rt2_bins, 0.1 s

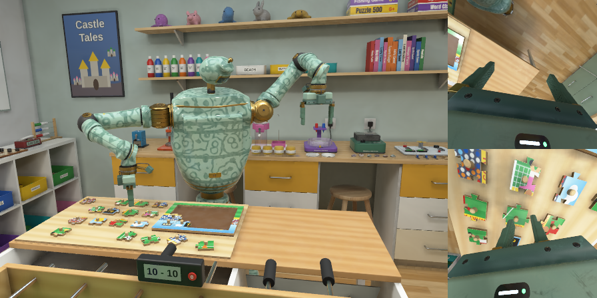R 359 -368 67, 1 0 -100, 99 11 1, 34. L 354 415 359, 0 0 -100, 0 100 0, 110. Base. Camera 1690 -174 555, -97 14 -21, 15 99 -2

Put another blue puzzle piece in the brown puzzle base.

0 119 111 128 129 126 125 177 128 128 128 128 128 128 0 128 128 128
